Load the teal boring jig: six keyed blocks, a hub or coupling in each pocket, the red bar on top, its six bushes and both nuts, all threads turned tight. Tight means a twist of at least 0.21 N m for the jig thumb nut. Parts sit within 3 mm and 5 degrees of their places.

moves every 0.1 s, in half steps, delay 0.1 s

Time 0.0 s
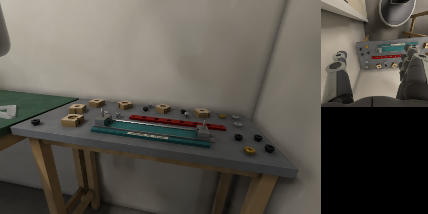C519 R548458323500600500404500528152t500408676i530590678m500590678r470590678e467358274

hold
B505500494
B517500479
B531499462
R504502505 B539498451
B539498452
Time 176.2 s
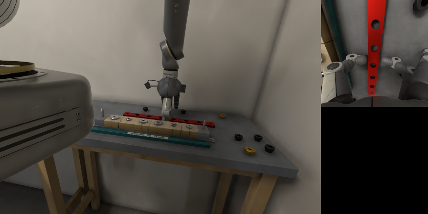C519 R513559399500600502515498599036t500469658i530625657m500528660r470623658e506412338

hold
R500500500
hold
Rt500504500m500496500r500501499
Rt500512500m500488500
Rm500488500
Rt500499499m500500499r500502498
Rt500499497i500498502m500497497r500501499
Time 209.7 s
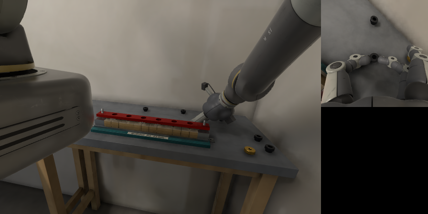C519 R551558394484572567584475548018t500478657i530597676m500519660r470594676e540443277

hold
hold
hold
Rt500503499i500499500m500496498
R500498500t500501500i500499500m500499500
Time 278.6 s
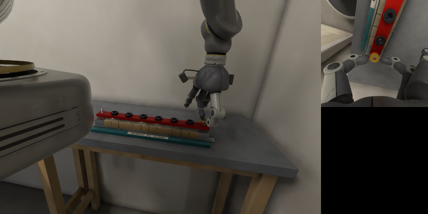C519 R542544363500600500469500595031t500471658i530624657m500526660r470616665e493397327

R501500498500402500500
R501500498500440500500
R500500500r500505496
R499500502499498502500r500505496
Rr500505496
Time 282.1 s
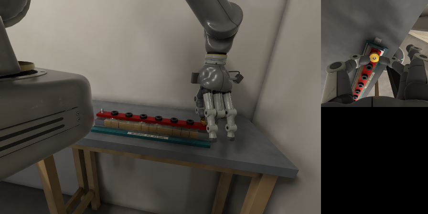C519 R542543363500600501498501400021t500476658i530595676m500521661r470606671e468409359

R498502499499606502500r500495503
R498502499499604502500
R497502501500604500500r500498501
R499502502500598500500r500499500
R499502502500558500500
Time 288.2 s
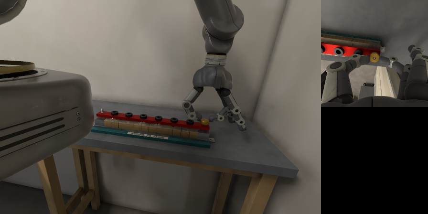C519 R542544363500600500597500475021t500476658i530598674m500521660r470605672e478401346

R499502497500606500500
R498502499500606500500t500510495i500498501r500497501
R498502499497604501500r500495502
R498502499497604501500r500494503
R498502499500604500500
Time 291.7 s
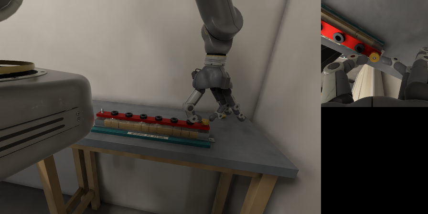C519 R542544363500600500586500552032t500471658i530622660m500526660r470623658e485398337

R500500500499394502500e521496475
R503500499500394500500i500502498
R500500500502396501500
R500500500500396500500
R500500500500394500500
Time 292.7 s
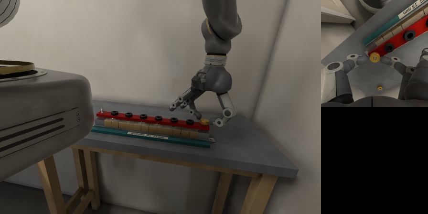C519 R542544363500600500429500570032t500471658i530625657m500526660r470623658e496397323

hold
R500500500500506500500t500504500m500496500
R499500502500510500500t500508500m500493500
R499500502500510500500t500503499i500498502m500497499r500500499
R500500500500510500500t500501500i500499500m500498500r500501498
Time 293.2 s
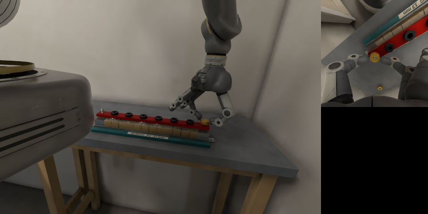C519 R542544363500600500432500573023t500476658i530625657m500522660r470623658e495397324

R501500498500510500500t500502500i500500499m500496500
R500500500500518500500t500503500i500501499m500496501
R500500500500552500500t500504500m500501501
R501500498500588500500t500501499m500498499
R501502498500604500500t500504497i500495504m500492496r500503498e478502531
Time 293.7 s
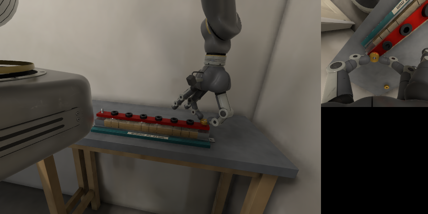C519 R542544363500600500459500591021t500477658i530625657m500521661r470619662e493397327

R500502500500604500500t500507496i500493506m500486493r500499501
R500500500500604500500t500508495i500492506m500484492r500494504
R500500500500606500500i500492506r500491507
R501500498500606500500i500492506r500492506
R501500498500604500500i500492505r500492505
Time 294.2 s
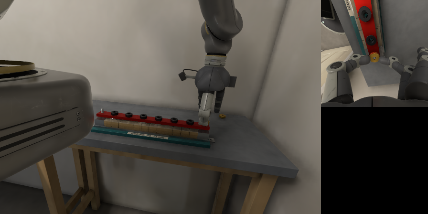C519 R542544363500600500548500588021t500477658i530616664m500521660r470614665e488398334

R501500498500604500500i500492505r500494504
R501500498500606500500i500492505r500495503
R501500498500606500500i500492505r500494503e471510536
R499500497500604500500i500492505r500496502
R498500499500604500500i500491504r500496502
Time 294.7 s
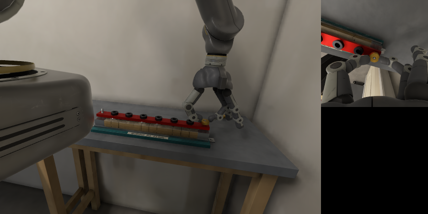C519 R542544363500600500600500494020t500477658i530602672m500521660r470603673e480401344

R498500499500604500500r500495502
R498500499498604499500
R498500499498604499500i500499501r500496502
R498500499500606500500r500496502
R500500500500606500500
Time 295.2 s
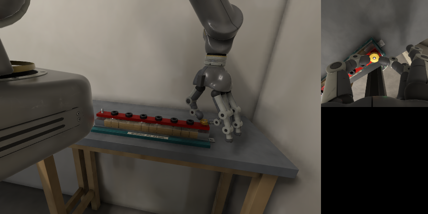C519 R542544363500600500547500412020t500477658i530595676m500521660r470597675e472406355

R500500500500604500500
R500500500500604500500
R500500500500604500500
R500500500499606502500
R500500500499606502500
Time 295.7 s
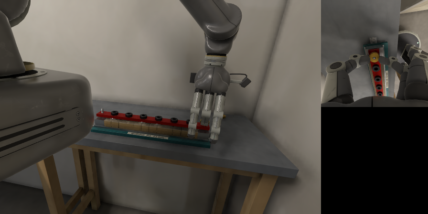C519 R542544363500600501449501414020t500477658i530595676m500521660r470595677e463416366

R500500500500598500500
R500500500500558500500
R500500500500518500500
hold
hold
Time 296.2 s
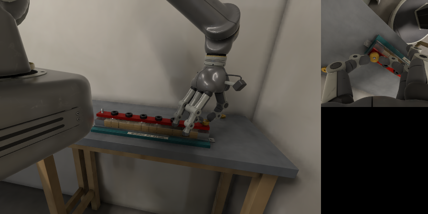C519 R542544363500600501410500456020t500477658i530595676m500521660r470594677e459422372

R500500500500496500500t500505498m500492497
R500500500500492500500t500501500m500499500
R500500500500488500500t500498500m500502500
R500500500500482500500t500497500m500503500
R500500500498448499500t500495500m500505500
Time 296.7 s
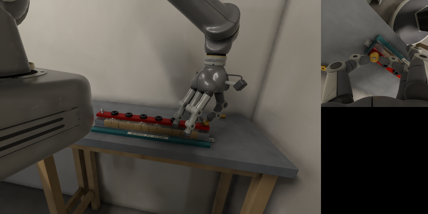C519 R542544363500600501414500449022t500476658i530595676m500521660r470594677e460421371

R501500498498412499500i500511494m500504500r500511494
R501498498500396500500i500517491r500519490
R500498500500394500500i500520488r500523486
R500500500500394500500i500516489
R500500500500394500500i500513490r500507494
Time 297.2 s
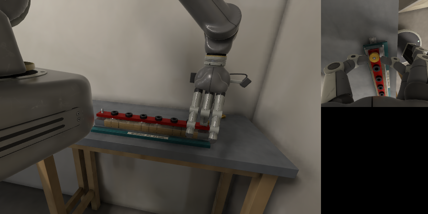C519 R542544363500600500484500401030t500472658i530613666m500526660r470616665e468410360

R500498500500394500500r500505496
R500498500500394500500i500505496r500505496
R500500500500394500500r500508493
R500500500500396500500r500505495
R500500500500396500500
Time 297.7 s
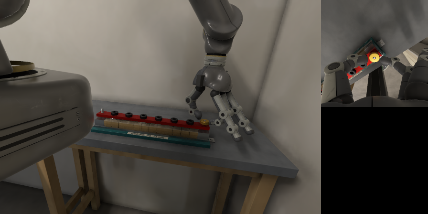C519 R542544363500600500577500436031t500472658i530624658m500526660r470623658e477402348

R500500500500394500500i500501499r500501499
R498500499500394500500
R501500498500396500500
R501500498499396502500
R500498500499394502500i500502498e521494475
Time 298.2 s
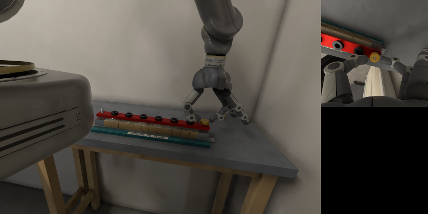C519 R542544363500600500594500533031t500472658i530623658m500526660r470625657e485399338

R500500500500394500500
R500500500500394500500
R500500500500396500500
R500500500500396500500
R498500499500394500500
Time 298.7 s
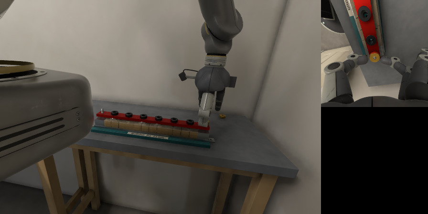C519 R542544363500600500520500598031t500472658i530623659m500526660r470625657e490397331

R498500499500394500500
R501500498500396500500
R500500500500404500500
R500500500500440500500
hold
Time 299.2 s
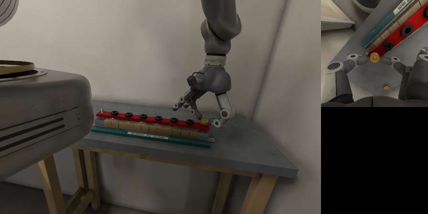C519 R542544363500600500431500572031t500472658i530623659m500526660r470625657e496397324

hold
hold
R500500500500506500500t500504500i500502498m500495500
R500500500500510500500t500507500m500493500
R500500500500510500500t500503499i500501499m500496498r500498502
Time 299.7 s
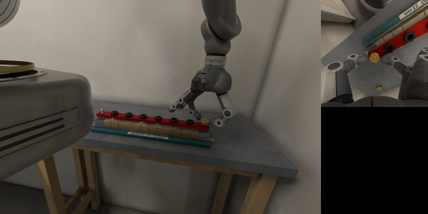C519 R542544363500600500431500572027t500473658i530622659m500524660r470625657e496397324

R500500500500510500500t500502498i500499501m500496497r500494505
R501500498500510500500t500501499i500498501m500497498
R501500498500518500500t500502499i500498502m500496498r500496504
R500498500500552500500t500502499i500497502m500495498r500494504
R502498501500588500500t500503499i500494504m500494498r500494505
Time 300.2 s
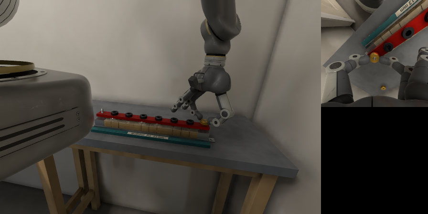C519 R542544363500600500444500583021t500477657i530620661m500521659r470619662e494397326

R502500501500602500500t500503499i500494504m500493498r500494505
R503500499502604501500t500504499i500493505m500492497r500494504
R501500498502606501500t500505498i500493505m500491496r500499501e477504533
R501500498500606500500t500506498i500493505m500490496r500500499
R501500498498606499500i500494503m500489495r500498501
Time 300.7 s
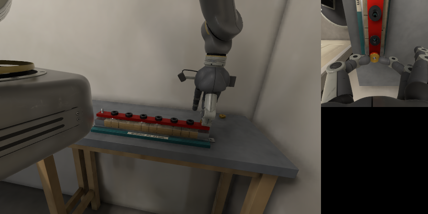C519 R542544363500600501538500592020t500477657i530609669m500521660r470612667e488398334

R501502498500606500500t500507497i500496502m500488494r500499501
R501502498500604500500i500496502m500487494r500503498
R501502498500604500500t500508496i500495503m500486493r500504497
R501502498500604500500
R499502497500606500500t500509496i500495503m500485493r500500499
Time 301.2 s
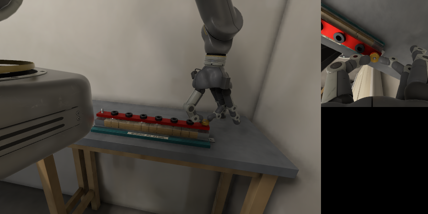C519 R542544364500600500599500515020t500478657i530601673m500521660r470608670e481400343

R499502497500606500500i500495502r500501499
R499502497500604500500
R499502497500604500500
R499502497499604502500
R499502497499606502500
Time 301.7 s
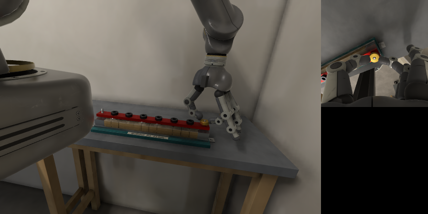C519 R542544363500600501564500423020t500477658i530596676m500520660r470603673e474405352

R498502499500606500500i500499501m500485492
R498502499498604499500
R498502499500604500500
R498502499500606500500e464544549
R498502499499606502500
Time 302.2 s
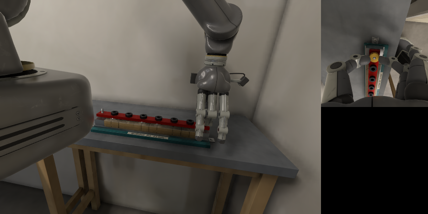C519 R542544363500600501468501405020t500477658i530595676m500520660r470603673e465414364

R499502502499604502500
R499502502500596500500
R499502502500560500500
hold
hold
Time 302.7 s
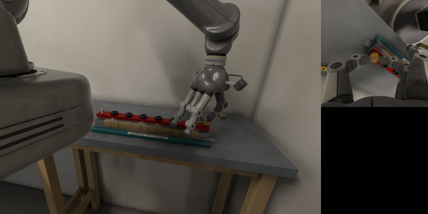C519 R542544363500600501410501456020t500478658i530595677m500521660r470603673e459423372

hold
R499502502500494500500t500505498m500492497r500502499
R499502502500490500500t500501500m500499500r500501500
R499502502499488502500t500498500m500501500
R499502502499484502500t500497500m500503500
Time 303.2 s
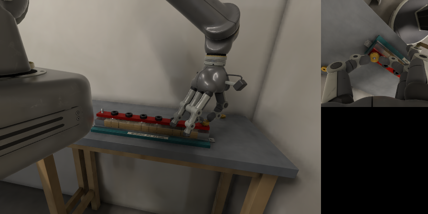C519 R542544363500600501412501452020t500477658i530595677m500520660r470603673e459422372

R500502500500456500500t500495500m500505500r500499501
R501500498500428500500t500495500i500509496m500505500r500506496
R501498498500418500500i500517491r500511492
R500500500500416500500i500517490r500512492
R500500500500414500500i500514491r500517487
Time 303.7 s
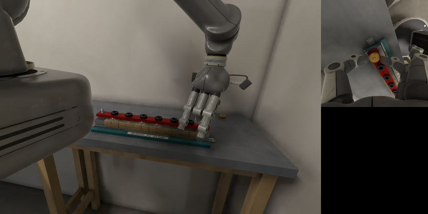C519 R542544363500600500452500412031t500472658i530607671m500526660r470607671e465414365

R500498500501420498500i500511491
R500498500501452498500i500510492r500509493
Ri500508493r500505496
Rr500504496
hold
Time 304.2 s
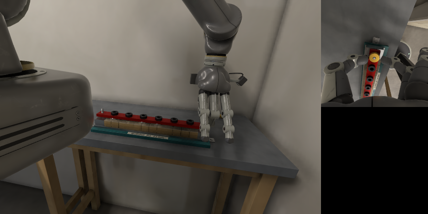C519 R542544363501600500497500400032t500471658i530623658m500526660r470623659e468410360

Rt500505500m500495500
Rt500508500m500492500
Rt500503499i500499501m500496498r500503497
Rt500501500i500501500m500497500r500504496
Rt500499499m500497499r500504496
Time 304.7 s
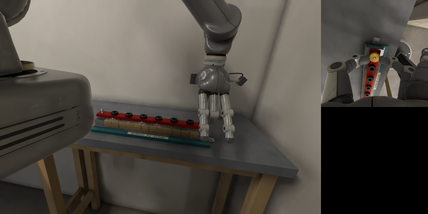C519 R542544363500600500496500400022t500476658i530624657m500522660r470620661e468410360

Rt500503498i500496504m500491497r500501499
Rt500506496i500492507m500486493r500498502
Rt500507496i500490508m500485492r500494504
R500500500500504500500t500509496i500491507m500484492r500493505
R500500500500526500500i500492506r500493505
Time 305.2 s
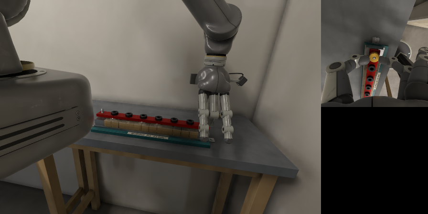C519 R542544363500600500496500400022t500476658i530616664m500521660r470615665e468410360

R500500500499550502500i500492505r500492505
R499500502499560502500i500493504r500492505
R499502502500558500500i500494503r500493504
R500502500500536500500i500493504r500493504
Ri500492504
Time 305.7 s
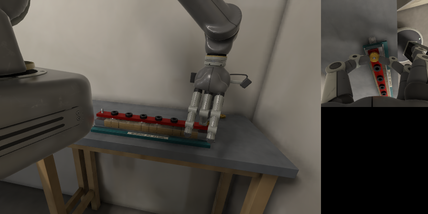C519 R542544363500600500452500412021t500476658i530605671m500521660r470604672e464415366

hold
Ri500495502r500497501
Rt500506497m500488494r500498501
Rt500502499i500501500m500496498r500501500
Rt500499500i500503499m500501500r500502499
Rt500498500i500502499m500502500
R500498500t500496500m500504500
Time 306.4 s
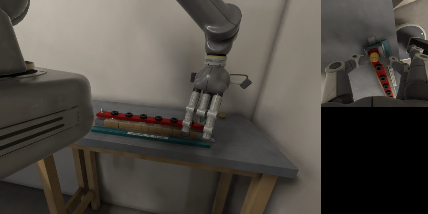C519 R542544363500600500450500413023t500475658i530599675m500521660r470600674e464415366

R500490500t500495500m500505500
R502480501500498500500i500513493m500505500r500512493
R508482511500482500500i500516490m500503500r500516490
R513488521500464500500i500516489r500516489
R519494524500444500500i500513490r500513490
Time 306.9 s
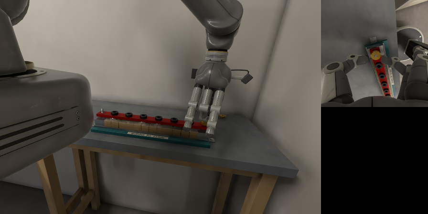C519 R543541365500600500459500409033t500471657i530611667m500527660r470612667e463414364

R518498521500426500500i500510492r500509492
R516500520500416500500r500506495
R515500522500414500500i500504497
R515502522501414498500
R515504522501414498500
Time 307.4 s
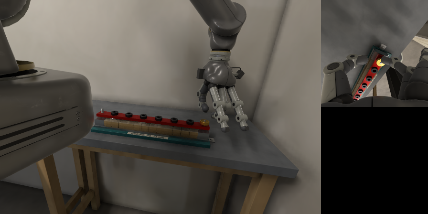C519 R548541372500600500540500409034t500470658i530625657m500527660r470624657e473409358

R516504520500414500500
R517502523500414500500
R517504523501414498500
R514504519501414498500
R514504519500414500500
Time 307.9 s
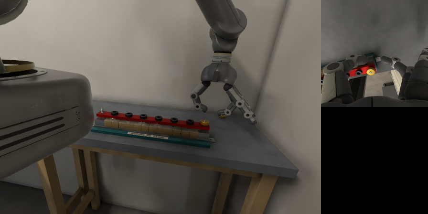C519 R552542377501600500592499462034t500470658i530625657m500527660r470624657e480408354

R516504520500414500500
R515506522501414498500
R515504522501414498500
R514504519501414498500
R516504520500414500500
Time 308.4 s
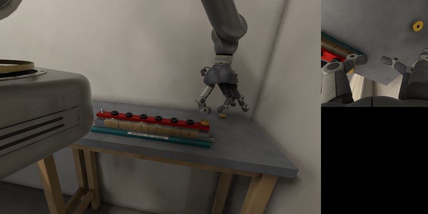C519 R557543384502600501586498552034t500470658i530625657m500527660r470624657e491408347

R516506520500414500500
R516506520501414498500
R516504520503414499500
R514504519502414501500e530514487
R516504520500414500500
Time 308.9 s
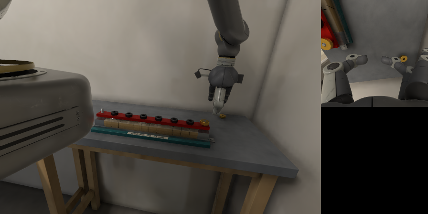C519 R561545390500600502518498598034t500470658i530625657m500527660r470624657e501412343

R515506522500414500500
R515506522502414501500
R516506520502414501500
R516506520503414499500
R515504522503414499500
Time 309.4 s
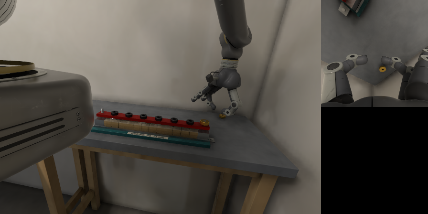C519 R566546396498600503438497579034t500470658i530625657m500527660r470624657e510417340

R516504520500420500500
R518504521500432500500
R519508528500448500500
R525510537500466500500
R536516550500484500500
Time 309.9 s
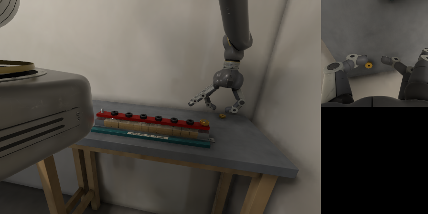C519 R570548402497600501406497534034t500470658i530625657m500527660r470624657e516424340

R542522560
R536526550
R523524533501500498500
R512518516
R504512505
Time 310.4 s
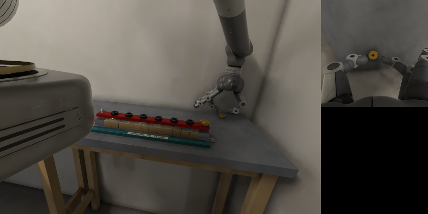C519 R579554415496600500404496529034t500470658i530625657m500527660r470624657e521442349

hold
R498504499
hold
hold
hold
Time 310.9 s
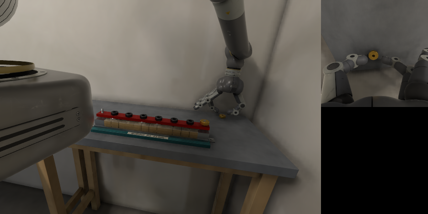C519 R579555415497600501405497529034t500470658i530625657m500527660r470624657e521443349

R501506498
R501514498
R500516500
R500512500
R500506500
hold
